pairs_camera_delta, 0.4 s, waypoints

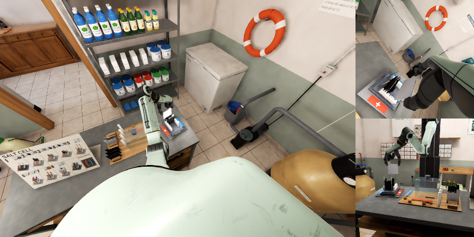R -80 -64 886, 14 69 71, 75 -54 39, 51, tips 20 7 149, 20 102 150, 8 54 76, -13 51 68. Base. Camera 940, 0 -58 -82

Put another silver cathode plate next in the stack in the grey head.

position x=+26 y=+25 z=+55 rotation rx=+0.1 ry=+3.2 rz=+4.7 grip=-15 thumb thumb_x=+1 thumb_y=+11 thumb_z=+0 index index_x=+1 index_y=-11 index_z=+0 middle middle_x=+0 middle_y=+0 middle_z=+0 ring ring_x=+0 ring_y=+0 ring_z=+0 | base forward=+0 left=+0 turn_left=+0.0
